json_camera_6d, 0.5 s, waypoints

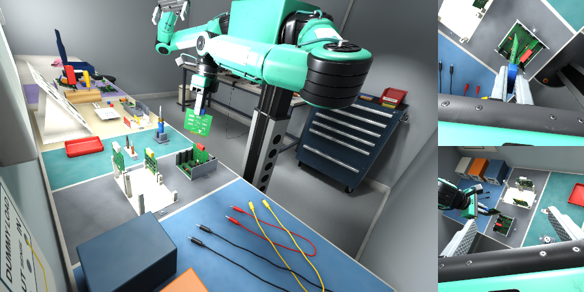R -192 -488 745, -14 93 -35, -96 -4 29, 110. L -70 -123 684, -23 87 44, 31 -37 88, 11. Camera 505, 13 -86 -49
{"right": {"position": [-0.192, -0.488, 0.745], "rotation": [-0.251, -0.375, -0.892, -0.957, -0.041, 0.286], "gripper": 0.110}, "left": {"position": [-0.070, -0.123, 0.684], "rotation": [-0.922, -0.338, 0.187, 0.312, -0.367, 0.876], "gripper": 0.011}}

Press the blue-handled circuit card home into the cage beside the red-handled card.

{"right": {"position": [-0.192, -0.489, 0.746], "rotation": [-0.250, -0.376, -0.892, -0.957, -0.042, 0.286], "gripper": 0.110}, "left": {"position": [-0.039, -0.081, 0.769], "rotation": [-0.668, -0.440, 0.600, 0.734, -0.254, 0.630], "gripper": 0.000}}
